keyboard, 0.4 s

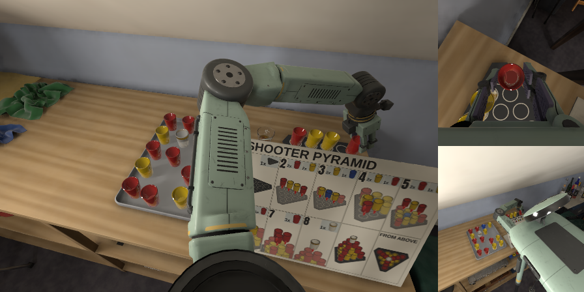R 470 492 470, 48 87 13, 27 0 -96, 46. Base. Head 12 48. Camera 584, 0 74 67, 100 0 0

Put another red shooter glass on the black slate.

> w1 x8
